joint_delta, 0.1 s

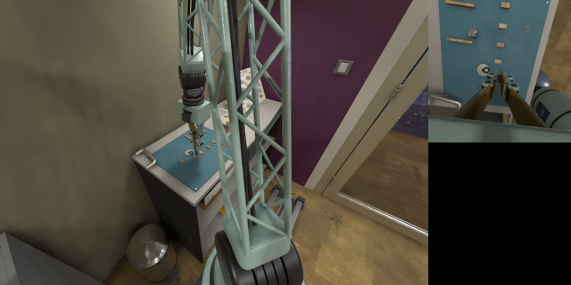R joints 35 19 130 0 31 56, 473 -307 89, 0 0 -100, -100 2 0, 6. Torso joints 46. Head -53 39. Camera 32 142 618, 46 -62 -63, -80 -60 0

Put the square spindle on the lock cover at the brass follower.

R524495461501549475494 E501500
